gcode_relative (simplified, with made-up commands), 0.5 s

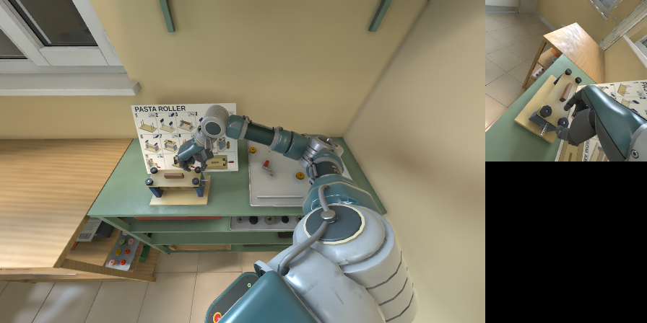R 503 -143 143, -1 -2 -100, 60 80 -2, 21, tips 14 22 124, 15 71 125, 7 44 74, -10 40 64, -22 40 58. Base. Head -39 50. Camera 113 -53 619, 50 -40 -77, -63 -78 0

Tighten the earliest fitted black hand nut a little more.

G91 G1 X-26.8 Y20.3 Z-6.7 A0.2 B0.1 C20.3 S20.8
M100 (ring) 0.0 -0.1 1.1
M100 (little) 0.5 -1.1 1.6
M100 (base) -0.1 0.0 0.0
